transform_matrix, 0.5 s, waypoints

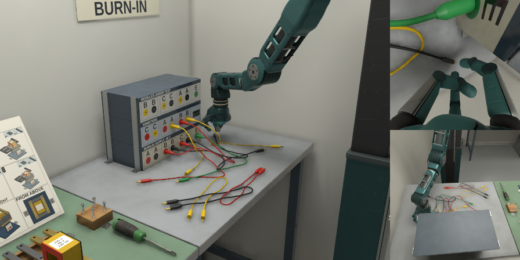R 555 -239 885, 44 -39 -81, 62 -52 59, 29, tips 0 29 106, 17 10 153, -17 10 153. Base. Camera -281 1079 1441, 55 -77 -34, -82 -58 -1
matrix: 0.651 0.616 0.444 0.555 0.759 -0.523 -0.387 -0.239 -0.006 0.590 -0.808 0.885; gripper: 0.029; thumb: 0.000 0.029 0.106; index: 0.017 0.010 0.153; middle: -0.017 0.010 0.153
base: 0.000 0.000 0.000

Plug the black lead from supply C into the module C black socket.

matrix: 0.643 0.621 0.449 0.542 0.766 -0.522 -0.375 -0.229 0.001 0.585 -0.811 0.860; thumb: 0.000 0.030 0.106; middle: -0.017 0.010 0.152
